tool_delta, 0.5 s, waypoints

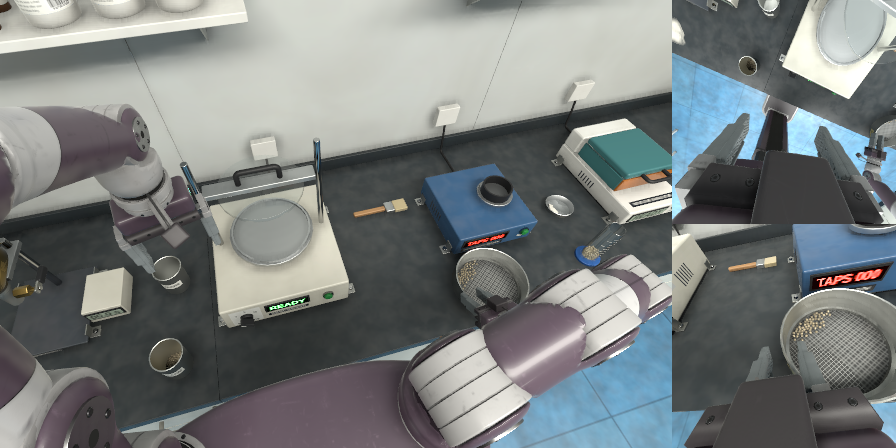R 361 884 405, -28 57 78, 94 0 33, 37. L -243 479 302, 0 100 0, 87 0 49, 94. Camera 962, 0 81 59, 100 0 0

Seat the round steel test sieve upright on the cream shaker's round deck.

R499499564500500499497 L501501500500500500500
